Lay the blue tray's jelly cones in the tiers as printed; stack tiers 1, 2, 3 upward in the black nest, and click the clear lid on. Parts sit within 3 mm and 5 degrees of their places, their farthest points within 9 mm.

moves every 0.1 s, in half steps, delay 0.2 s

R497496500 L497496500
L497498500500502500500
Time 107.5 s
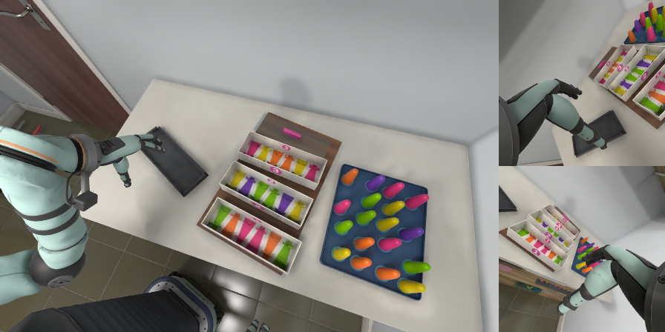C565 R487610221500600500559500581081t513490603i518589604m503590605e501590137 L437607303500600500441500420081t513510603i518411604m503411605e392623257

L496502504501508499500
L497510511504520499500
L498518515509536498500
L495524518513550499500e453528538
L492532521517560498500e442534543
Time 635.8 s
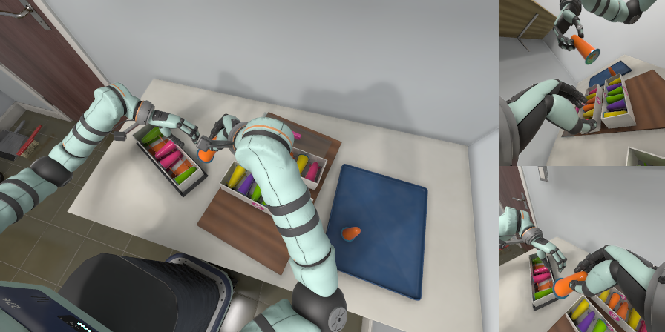C565 R474608317440580504510503599016t513526604i518552605m503556605e521616236 L449639336538589474408538494034t513484604i518437605m504438605e355640315

R522472486517502496500 L532512501473478503500e525506491
R520474487517502496500 L527510502476480503500
R514478489512502497500 L523508502479482501500
R509484492508502497500e498510497 L514506500486486500500
R504488495506502498500e497510502 L507502500493492500500
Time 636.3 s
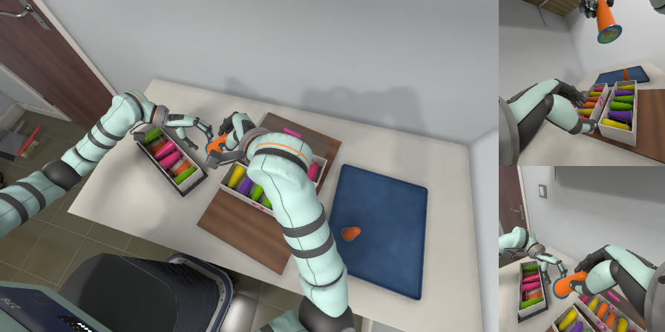C565 R480601314443580517512487598016t513526604i518552605m503556605e523617230 L458643337542581460411530467034t513484604i518437605m504438605e361641313

L503498501496496500500
hold
hold
hold
R498496497
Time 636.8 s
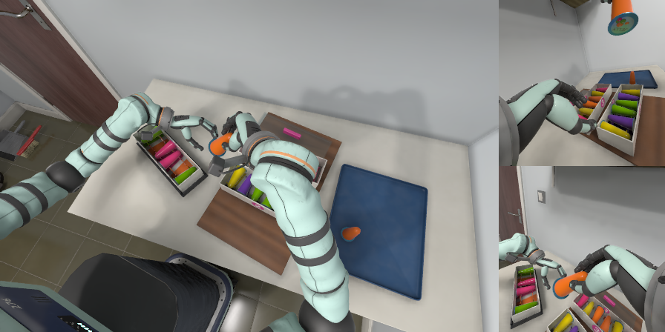C565 R481600313444580521512483598016t513526604i518552605m503556605e523618230 L460643337544579457413527460034t513484604i518437605m504438605e362642313

hold
L496498500
hold
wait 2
R496502500503500498500 L501490497497500499500t500502500i500498500m500498500
R493508504508500495500 L507480496491500501500
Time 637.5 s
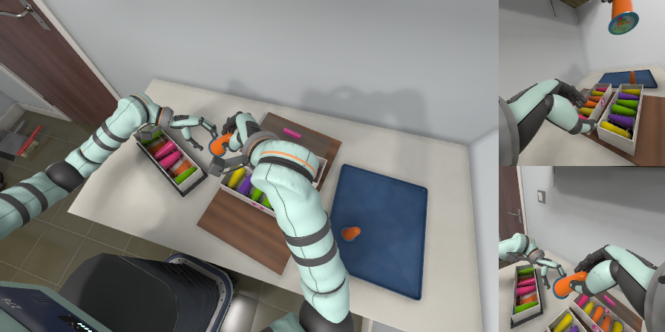C565 R481599313444580521512484598016t513526604i518552605m503556605e523618230 L460644338544579457413527460034t513484604i518437605m504438605e361642313

R491520508514502489500 L515466493483500504500
R489530512518502484500 L521452491476502503500
R485540514523502480500 L527440490472502504500
R484544515529504479500 L531436489467502504500
R482544516529504479500 L534438486467502504500
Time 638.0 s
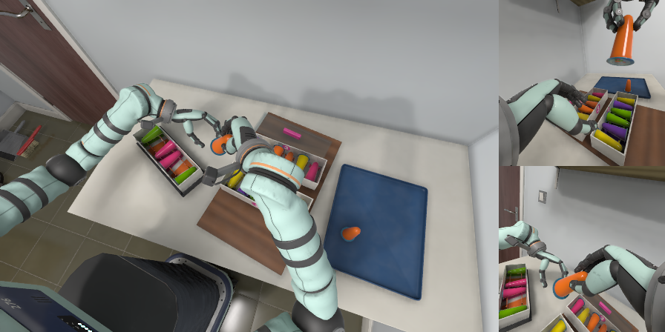C565 R479607317454582533511468594016t513526604i518552605m503556605e519628230 L465633336542571443411517457038t512486604i518435605m504436605e367634317

R484540515525502479500e457564497 L533446481469502503500
R488530510518502484500 L528466477476500503500
R491518508512502490500 L523484473485500503500
R495508503 L514496477493500500500
R496502500502500499500 L506500484497500499500
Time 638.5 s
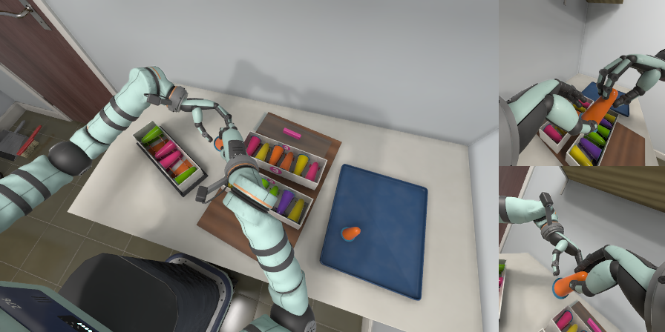C565 R477617321468580551506448585016t513526604i518552605m503556605e511642228 L474622330538556427410503456038t512486604i518435605m504436605e376626318

L502500492
hold
hold
hold
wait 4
L498498497t500495500i500505500m500505500
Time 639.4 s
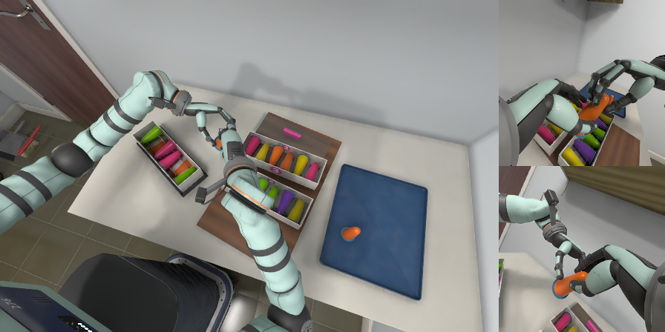C565 R477618322469580551506448585016t513526604i518552605m503556605e510643227 L475623328538555426410502456038t512486604i518435605m504436605e377627318

L498498494
Lt500495500i500505500m500505500
Lt500496500i500505500m500505500
Lt500496500i500505500m500505500
L497498499t500496500
Rt501505499i500497499m500498499 Lt500498499m500501499
